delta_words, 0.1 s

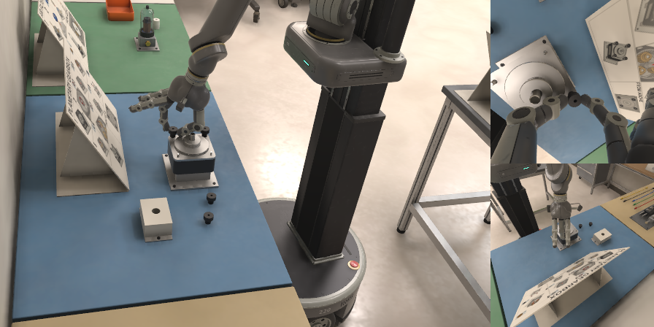R -87 916 1370, -26 96 7, -93 -26 27, 21, tips 0 -20 173, 30 126 155, 0 25 183, -30 126 156. Base. Camera 1044, 7 59 80, 99 -12 0

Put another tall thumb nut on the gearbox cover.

R right 1 down 4 near 4 cw 17 close 15t500495505i500501499m500488497r500501499
